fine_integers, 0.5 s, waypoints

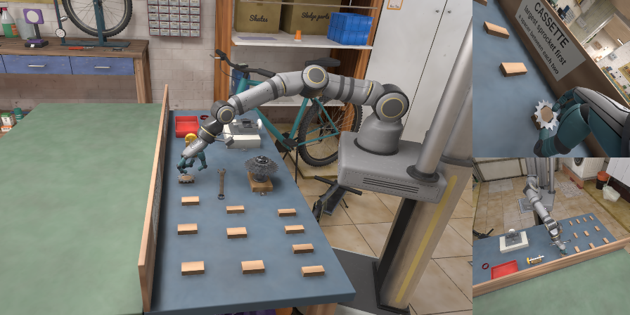R 629 302 829, 0 0 -100, 73 68 0, 22, tips 14 15 91, 14 63 92, 6 36 63. Base. Camera 278 1112 1377, 22 -85 -48, -96 -28 6
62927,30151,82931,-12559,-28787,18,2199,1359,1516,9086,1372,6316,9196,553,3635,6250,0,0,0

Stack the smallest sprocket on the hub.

62927,30149,81666,-12555,-28792,16,1401,1405,2076,9079,1447,5698,9067,555,3640,6198,8,13,0
